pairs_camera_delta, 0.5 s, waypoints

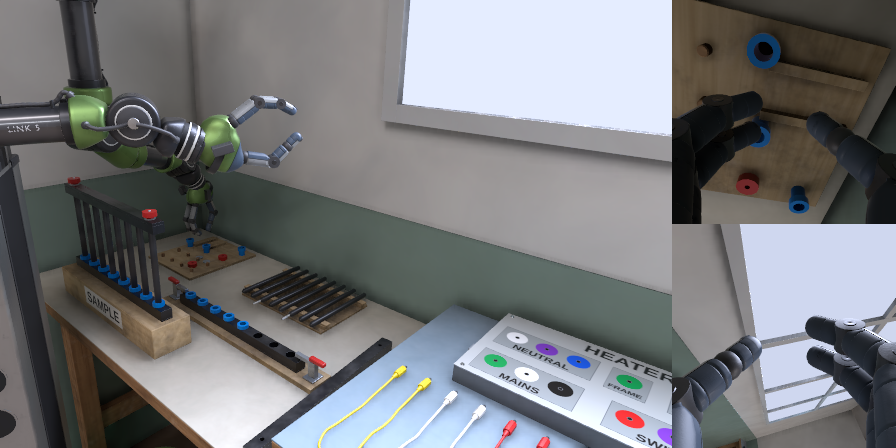R -77 -163 796, 92 -32 24, -21 -89 -41, 30, tips 0 -24 146, 12 23 147, -12 23 147. L -424 14 1544, -2 95 32, 55 -25 79, 30, tips 0 24 146, 12 -23 147, -12 -23 147. Base. Camera 619, 3 -94 -34

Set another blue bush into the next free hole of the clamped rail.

R: position x=+0 y=+0 z=+0 thumb thumb_x=+0 thumb_y=+0 thumb_z=+0 index index_x=+0 index_y=+0 index_z=+0 middle middle_x=+0 middle_y=+0 middle_z=+0 | L: position x=-40 y=+15 z=+18 rotation rx=+0.9 ry=-7.3 rz=-2.3 grip=-1 thumb thumb_x=+0 thumb_y=+0 thumb_z=+0 index index_x=+0 index_y=+0 index_z=+1 middle middle_x=+0 middle_y=+0 middle_z=+0 | base forward=+0 left=+0 turn_left=+0.0
